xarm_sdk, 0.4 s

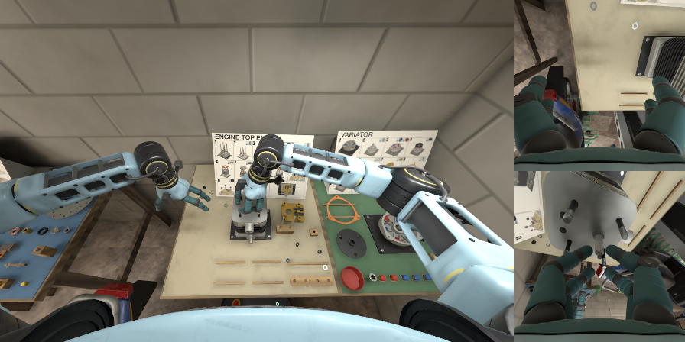R 384 39 1027, -15 31 -94, -94 -35 3, 17, tips 18 -16 131, 19 17 131, -19 15 130, -19 -15 130. L 398 245 1004, -1 0 -100, 0 -100 0, 112, tips 19 77 124, 19 -77 124, -19 -77 124, -19 77 125. Base. Head 0 52. Camera 129 1 1526, 62 0 -79, 0 -100 0
right.set_servo_cartesian([384.1, 39.0, 1026.7, 178.2, 20.2, -70.0])
right.set_gripper_position(126)
right.move_thumb(18.1, -16.2, 131.0)
right.move_index(18.6, 16.6, 131.1)
right.move_middle(-18.6, 15.1, 130.3)
right.move_ring(-18.6, -14.6, 130.4)
left.set_servo_cartesian([398.3, 245.3, 1004.2, -179.9, 0.5, -0.2])
left.set_gripper_position(850)
left.move_thumb(18.7, 77.1, 124.4)
left.move_index(18.6, -76.8, 124.3)
left.move_middle(-18.6, -77.1, 124.4)
left.move_ring(-18.6, 77.1, 124.5)
base.move(0.0, 0.0, 0.0)
head.move(-0.1, 51.6)

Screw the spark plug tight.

right.set_servo_cartesian([373.8, 28.3, 1027.7, 178.3, 20.9, -8.7])
right.set_gripper_position(90)
right.move_thumb(18.1, -11.6, 131.0)
right.move_index(18.6, 11.7, 131.1)
right.move_middle(-18.6, 12.2, 130.6)
right.move_ring(-18.6, -11.9, 130.8)
left.set_servo_cartesian([398.4, 245.6, 1004.1, -179.9, 0.5, -0.2])
left.move_thumb(18.6, 77.8, 123.8)
left.move_middle(-18.6, -77.1, 124.2)
left.move_ring(-18.6, 77.2, 124.4)
base.move(0.1, -0.1, 0.0)
